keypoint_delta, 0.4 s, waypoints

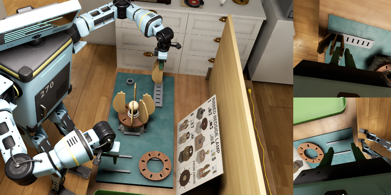R -116 1121 640, 1 100 1, -100 1 7, 56. L 135 1103 1247, -1 100 0, -7 0 -100, 17. Base. Camera 1282, 4 74 67, 100 -5 0

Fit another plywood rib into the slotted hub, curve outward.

R500500500 L499507501503501515501501481 B500500500
